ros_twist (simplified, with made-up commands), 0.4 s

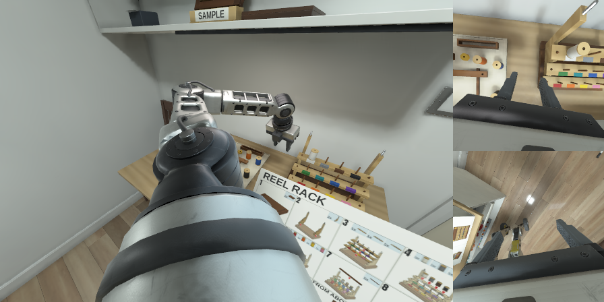R 386 -314 263, 0 0 -100, 0 -100 0, 110. L 377 562 193, 32 23 -92, 58 -81 0, 46. Base. Head 80 37. Camera 55 86 560, 14 79 -60, 98 -17 0

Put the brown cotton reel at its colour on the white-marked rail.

right_twist: {linear: {x: 0.000, y: 0.000, z: 0.000}, angular: {x: 0.00, y: 0.00, z: 0.00}}
right_gripper: {position: 0.110}
left_twist: {linear: {x: -0.224, y: 0.055, z: -0.044}, angular: {x: -0.04, y: 0.07, z: -0.66}}
left_gripper: {position: 0.046}
cmd_vel: {linear: {x: 0.000, y: 0.000}, angular: {z: 0.000}}
head: {pan: 0.00, tilt: 0.00}
